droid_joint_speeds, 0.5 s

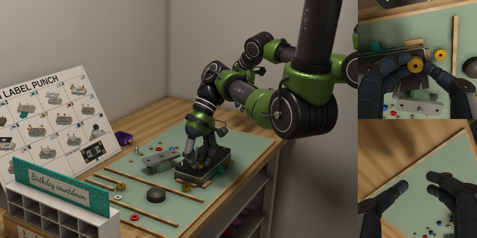R joints 14 -11 108 -12 -58 -161, 443 -331 112, 0 0 -100, -86 50 0, 27, tips 0 -23 145, 12 22 146, -12 22 146. L joints -36 -3 95 -37 -104 -74, 388 70 77, 0 -2 -100, 26 97 -2, 15, tips 0 16 145, 12 -17 147, -12 -17 146. Torso joints 786. Base. Camera -110 1019 630, 48 -80 -37, -85 -52 2

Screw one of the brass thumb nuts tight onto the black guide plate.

[0.00, 0.00, 0.00, 0.00, 0.00, 0.00, 0.78, 0.000, 0.000, 0.000, 0.000, 0.000, 0.000, 0.000, 0.000, 0.000, -0.02, -0.18, 0.16, -0.04, 0.74, -0.93, 0.99, 0.000, 0.009, 0.005, 0.000, -0.009, 0.004, 0.000, -0.009, 0.003, 0.000, 0.000, 0.000, 0.000]
